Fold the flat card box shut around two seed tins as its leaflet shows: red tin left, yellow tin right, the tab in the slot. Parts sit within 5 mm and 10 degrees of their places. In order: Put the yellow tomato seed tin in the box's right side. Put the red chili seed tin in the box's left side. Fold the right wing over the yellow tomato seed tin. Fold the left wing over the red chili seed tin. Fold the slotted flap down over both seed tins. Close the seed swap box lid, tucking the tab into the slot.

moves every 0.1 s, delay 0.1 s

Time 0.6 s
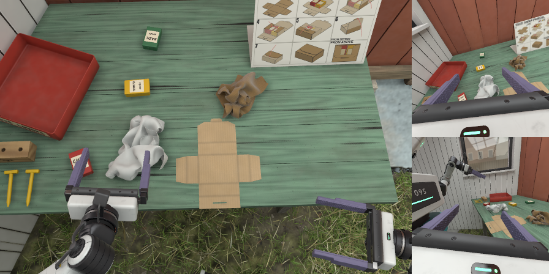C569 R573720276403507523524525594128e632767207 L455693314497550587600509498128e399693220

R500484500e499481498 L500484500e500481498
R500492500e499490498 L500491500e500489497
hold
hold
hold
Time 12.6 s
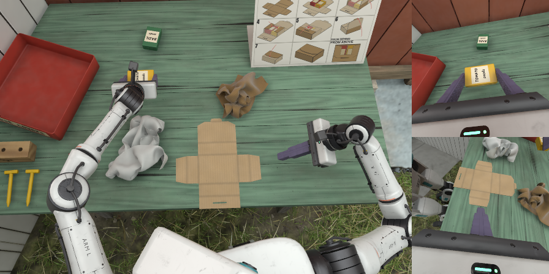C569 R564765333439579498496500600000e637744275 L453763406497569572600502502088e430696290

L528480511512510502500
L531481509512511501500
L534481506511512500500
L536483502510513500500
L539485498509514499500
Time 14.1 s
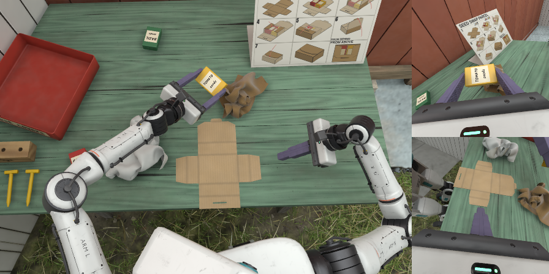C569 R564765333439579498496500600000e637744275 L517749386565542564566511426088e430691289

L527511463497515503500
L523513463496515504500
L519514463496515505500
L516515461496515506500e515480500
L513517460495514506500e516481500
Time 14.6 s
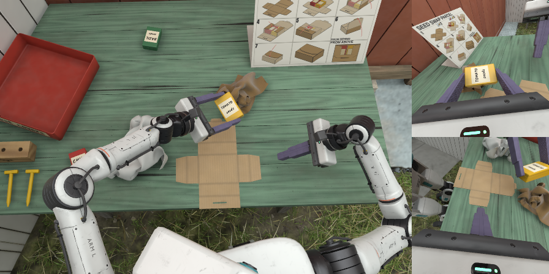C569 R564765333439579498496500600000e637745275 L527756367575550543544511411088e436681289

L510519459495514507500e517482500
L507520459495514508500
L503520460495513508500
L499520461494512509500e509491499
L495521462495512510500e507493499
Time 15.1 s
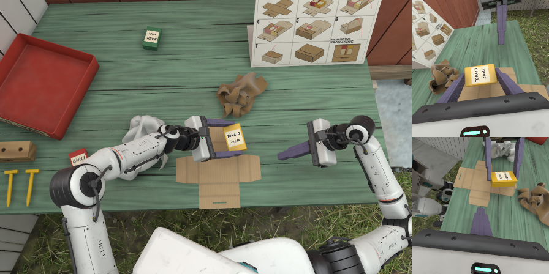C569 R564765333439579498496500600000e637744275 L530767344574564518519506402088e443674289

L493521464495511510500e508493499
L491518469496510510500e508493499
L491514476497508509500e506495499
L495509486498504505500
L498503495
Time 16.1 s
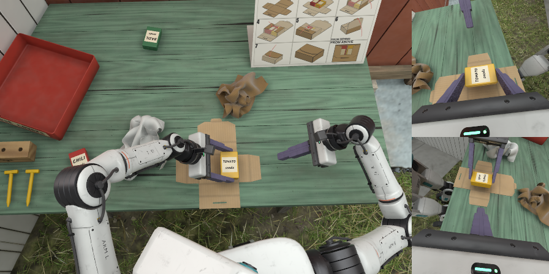C569 R564765333439579498496500600000e638745275 L526776329565576502502501400088e446671289

L497514502
L497515502
L497511501
L498508500
L499506501
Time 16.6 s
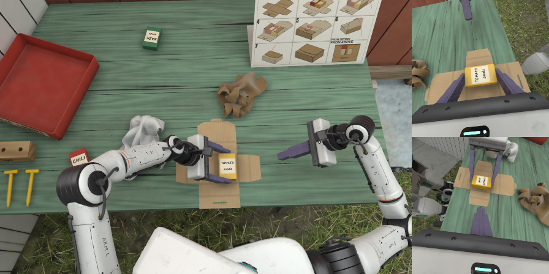C569 R564765333439579498496500600000e638745275 L525782330565576502502501400088e445677291

L500504500
L500503500501500501500
hold
hold
L500503500501500501528
L500502500
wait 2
L500501500
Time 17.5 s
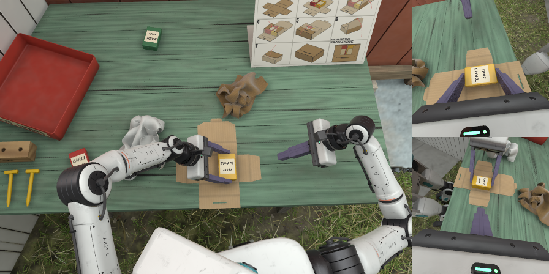C569 R564765333439579498496500600000e638745275 L524782330565576502502501400094e445677291

L500497500
L497492500
L493487500
L489480500e485488492
L487473500500499500500e480486489
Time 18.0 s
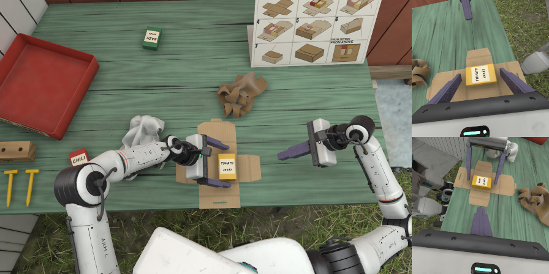C569 R564765333439579498496500600000e637744275 L522778330564577503502501400116e442673288

L485466500500498500500
L483461500500497500500
R500500500 L477465500500497500500e475482479
L470475499499497499500e467494480
L463486500499497499500e463503481
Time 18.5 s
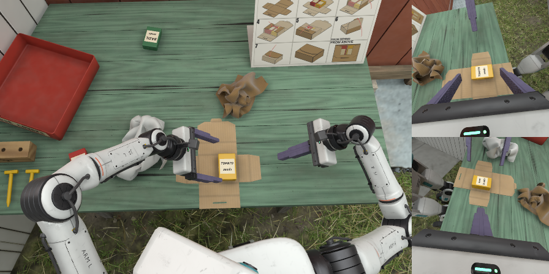C569 R564765333438579498496500600000e637745275 L512760330564577506507502400116e429663278

L457494501500497500500e460511481
L454499500500497500500e459516479
L453501500499497500500e461520478
L452500500499496500500e463522476
L452500500500496500500e465524474
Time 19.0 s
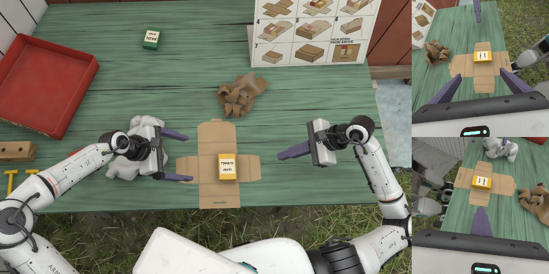C569 R564765333439579498496500600000e637745275 L485757330564576510515501401116e407672266

L452500500500497501500e469526474
L453500501500497501500e474525475
L453500501499496500500
L453500500499496500500
L454501500500497500500e487514480
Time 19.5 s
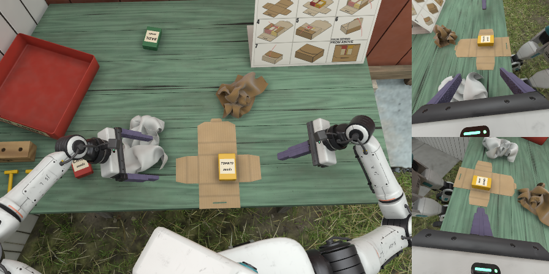C569 R564765333439579498496500600000e637744275 L461757330563576514521501402116e393683252

L454500500500497500500e489514482
L452500500500496500500
L451500501500496501500
L452501500499497501500
L453500500499497500500
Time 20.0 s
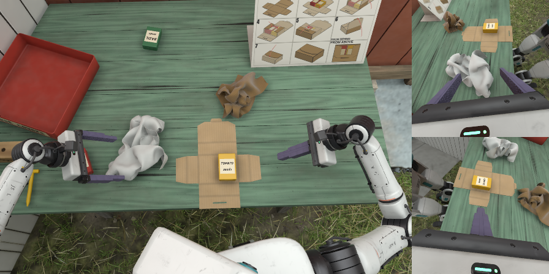C569 R564765333439579498496500600000e637745275 L434757330562576518527501404116e389689244

L453500501500496500500
L454500500500496501500e499503500
L454501500500497501500e501501503
L455503501500497500500e503503507
L459512501500496500500
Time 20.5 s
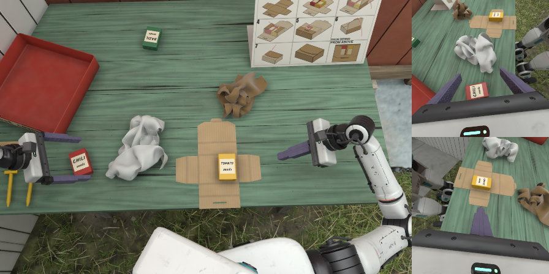C569 R564765333439579498496500600000e637745275 L406758330561576522534501406116e389692245

L464520501500496501500
L473523500500497501500
L483522500500498500500
L491515501
L497506501500499501500
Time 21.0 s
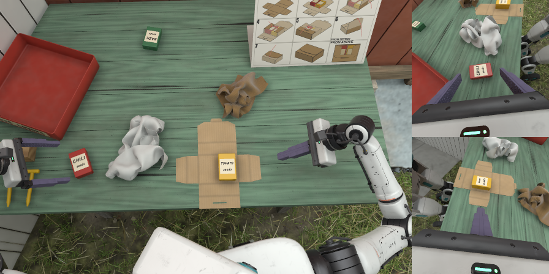C569 R564765333439579498496500600000e637745275 L393768330560576525538500408116e390699250

L499501500
hold
hold
hold
hold
Le500507499
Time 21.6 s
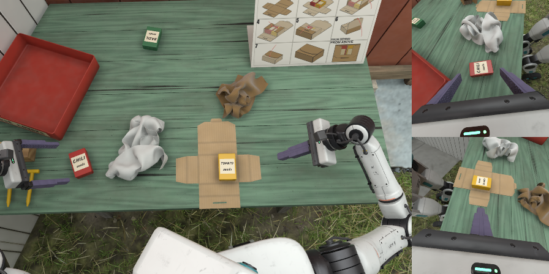C569 R564765333439579498496500600000e637745275 L393769330559577526539501408116e390698250

Le498511498
Le499515496
L500500500e498517496
Le498517496
Le497518496
Le498520495
Le498520495
Le498520495
Le498520495
Le498520495
Le498520495
Le498521495
Le498521495
Le498521495
Le498521495
Le498521495
Le498521495
Le498521495
Le498521495
Le498521495
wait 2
L506508502
L512517504499500499500
L516522505
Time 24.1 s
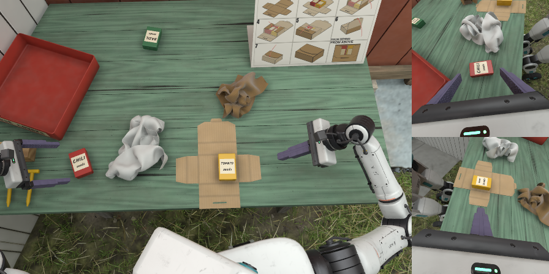C569 R564765333439579498496500600000e637745275 L394771330559577525539501408116e390700250

L516522506
L515519506
L512516505
L508511504
L506507502
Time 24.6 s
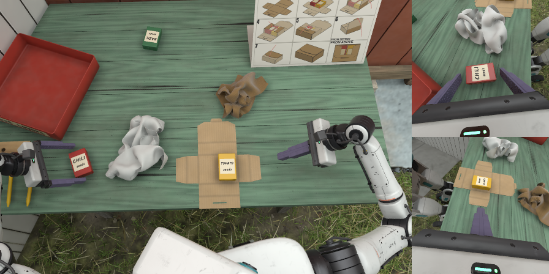C569 R564765333439579498496500600000e637745275 L402782333559577525539499408116e391704253

L503503501
hold
hold
L500500500500500500463
hold
hold
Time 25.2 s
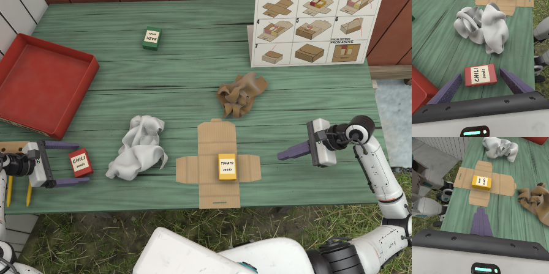C569 R564765333439579498496500600000e637745275 L403783334559577525539500408111e391704253

hold
hold
hold
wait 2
L500493500
L501485500
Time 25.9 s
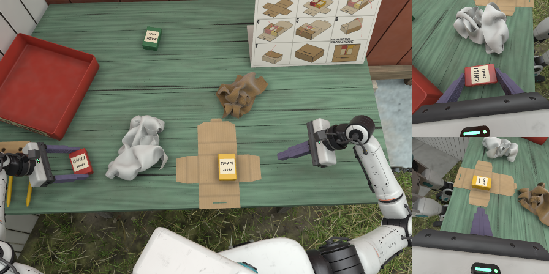C569 R564765333439579498496500600000e637745275 L403783334559577525539500408088e391704252

L504475500500501500500
L508468499500502500500
L512462499500503500500e498479494
L516460499500504499500
L523466499500504499500
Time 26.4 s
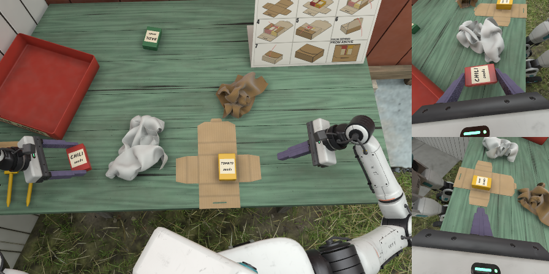C569 R564765333439579498496500600000e637745275 L407766333560577523536500407088e390695249

L530476499500504500500
L537487498500504500500
L543495498500504499500
L546499499500504499500e502494503
L547499499500504499500e504491506
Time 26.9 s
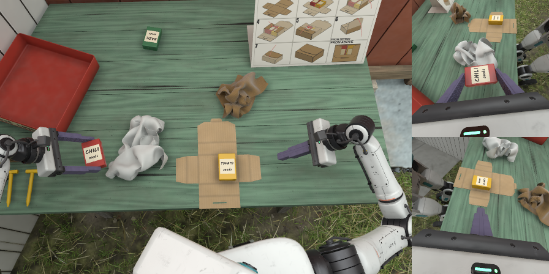C569 R564765333439579498496500600000e637745275 L427757333562577518529500404088e390690247

L547499498500504500500
L546500497500504500500
L547499498500504499500
L548499498500504499500
L548500498500504500500
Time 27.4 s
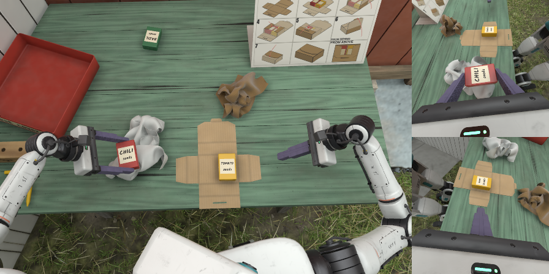C569 R564765333439579498496500600000e637745275 L453757332563576513521499402088e393687253

L547500498500504500500e512492519
L546499499500504499500e514491520
L546499499501504499500
L546500498500504500500
L546500498500504500500
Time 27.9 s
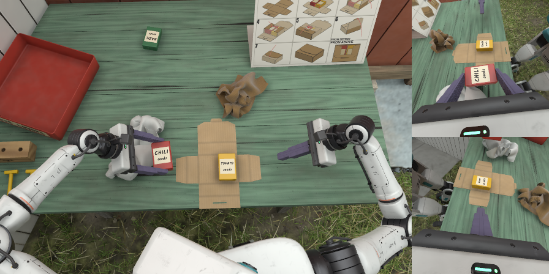C569 R564765333439579498496500600000e637745275 L479757331564576508514500401088e401683264

L545502498500504499500
L542506498500504499500
L537516498501504500500
L532526499501503500500e520509521
L524527499500503499500e516512517
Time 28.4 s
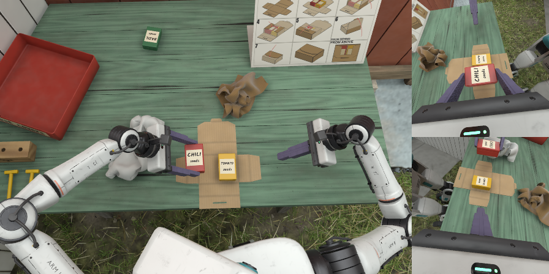C569 R564765333439579498496500600000e638745275 L502762330564577503506500400088e412685277

L516523499
L508514500500501500500
L503506500
hold
hold
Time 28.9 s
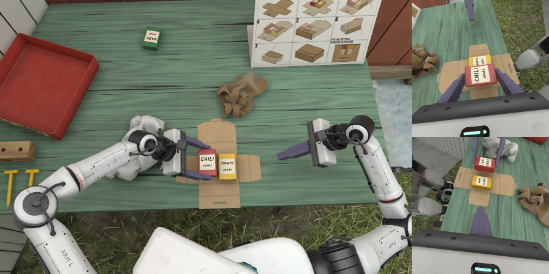C569 R564765333439579498496500600000e637745275 L508771330565576501503499400088e416689281

hold
L502510499
L504521499
L504523499
L503519500
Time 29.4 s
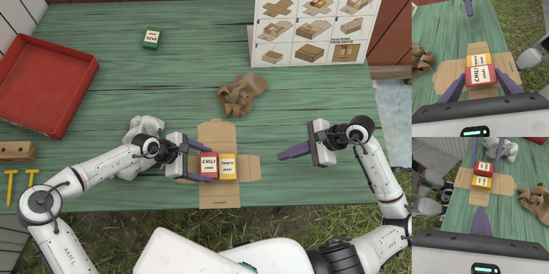C569 R564765333439579498496500600000e637745275 L510778329565576501503499400088e417693282

L502514501
L501509500
L500505500
hold
L500500500
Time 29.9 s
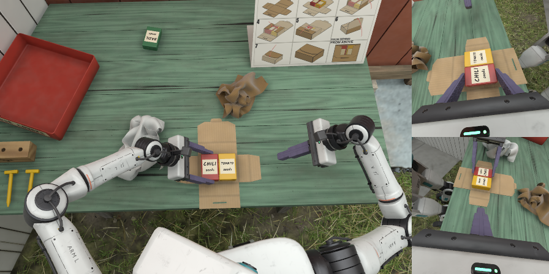C569 R564765333439579498496500600000e637745275 L510782329565576501503499400088e418696283

hold
R500500500500501500500 L500500500500500500521
R499501501498505499500 L500499500
R498502501497508497500
R498503502496512495500 L500499500
R497503502495515494500 L500499500
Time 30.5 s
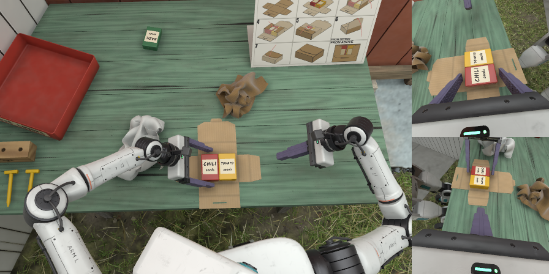C569 R563766334443582502511505599000e638744275 L510782329565576501503499400109e418696283

R497503502494516494500 L500498500
R497504503494516494500 L499497500
R497504502494516494500 L497493500
R497503502494516494500 L494489499
R498503502494516494500 L490484498500499500500
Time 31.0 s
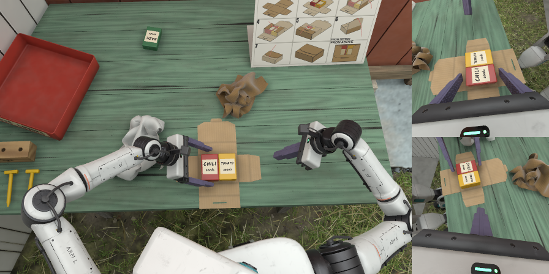C569 R561767335454588508539512591000e638741280 L509779329565576501503499400109e417694282

R498503501495515494500 L487481498500497500500
R498503501495516494500e492501513 L488482497500496500500
R497504501494516493500 L490487496500495500500
R497504501494516494500e494493517 L494494498
R497503501494516494500e499485517 L498499499500499500500
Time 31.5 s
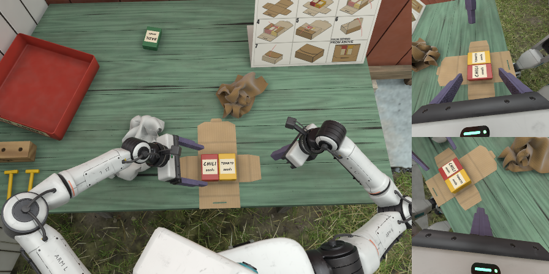C569 R560769335468594510566515574000e635739288 L503771328564576506510500400109e411687276

R498503501494516494500e497486517
R498503501494516494500e494490517
R497503501494516494500e493490517
R497503501494516494500e492489518
R498503500494516494500e492489517
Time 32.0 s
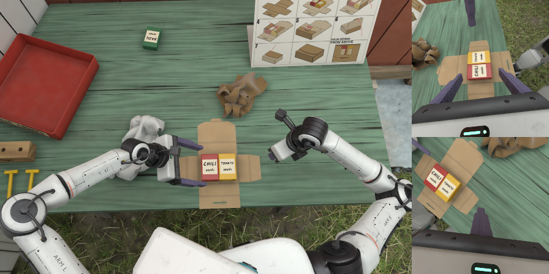C569 R559771336482598506587513548000e632733298 L503771328564576506510500401109e411687276

R498503500494516494500e491490516
R497502500495516494500e490491516
R497502499495515494500e489492515
R497502499494515494500e489491515
R497503500494516494500e490489514
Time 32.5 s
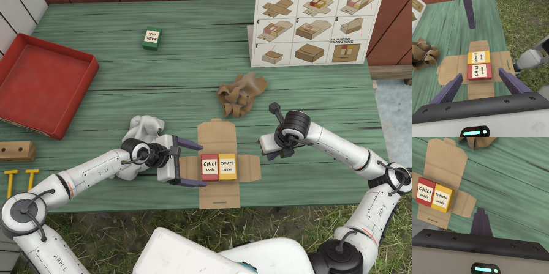C569 R557773336495600499598505519000e626727306 L503771328564576506510500401109e411687276

R498502500495514495500e492489512
R498501500496510496500e494491509
R498501500498505498500
hold
hold
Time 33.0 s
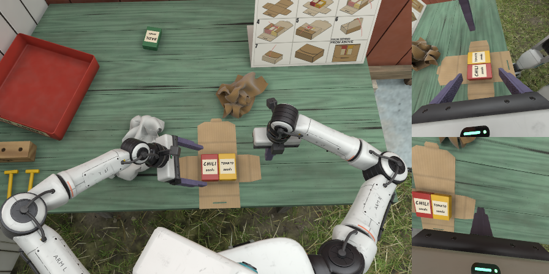C569 R556773336501600493600500503000e623724310 L503771328564576506510500400109e411687276

hold
hold
Le495512498
Le490525496
Le491529496
L500500500e493528496
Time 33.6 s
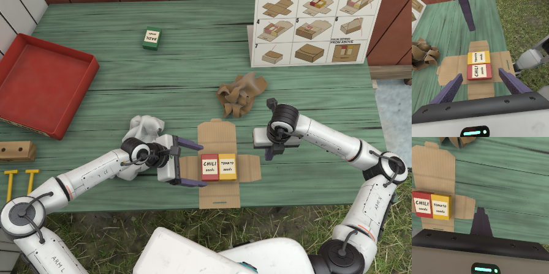C569 R556773336500600493600500503000e623724310 L503771328564576506510500400109e408695275

Re501498500 L501500500e493530495
R500499500 Le495530495
Le497530495
Le499533494
Le501533494
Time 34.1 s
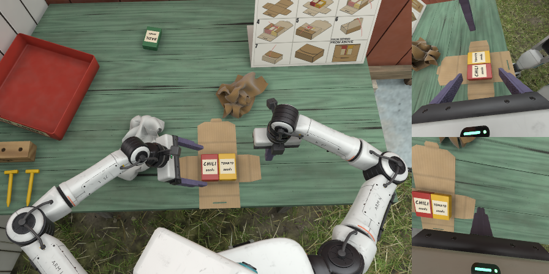C569 R556773336500600493600500503000e623724310 L503771328564576506510500400109e406712272

L500500500e503533494
Le504526496
hold
L500500500
hold
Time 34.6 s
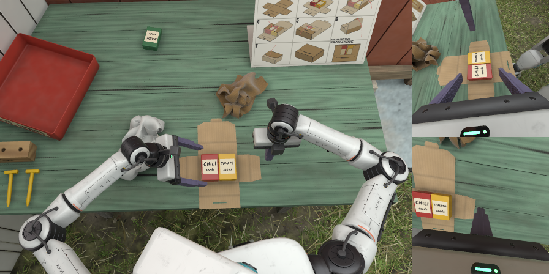C569 R556773336500600493600500503000e623724310 L503771328564576506510500400109e407722270

hold
R499510500e501499499 L502500501500495500460
R497521500e502498499 L504501501500490500460
R497526500 L504501501500487500460
R497525501 L505501501500484500500
R498519500 L506501501500482500460
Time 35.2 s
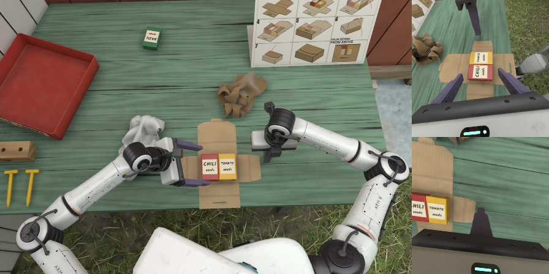C569 R555782336501600493600500503000e623725310 L505772328562577516526500403084e405722269

R500511500 L506502501500482500460
R500505500 L505501501500483500460
L505502500500483500460
R500502500500501500500 L504503501500484500465
L504503501500486499500
